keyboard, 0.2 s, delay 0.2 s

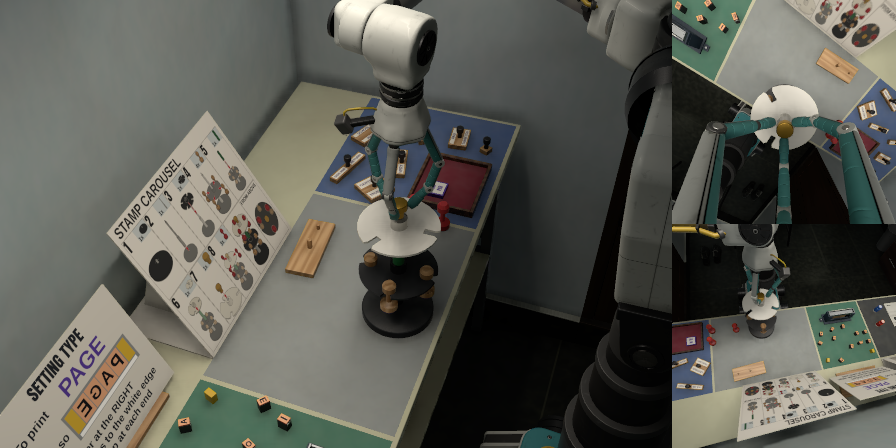R 59 884 941, -1 100 1, 32 0 95, 28, tips 0 -21 199, 18 10 199, -17 10 199. Base. Camera 1140, -3 70 71, 100 4 0

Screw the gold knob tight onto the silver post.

> q24 x1
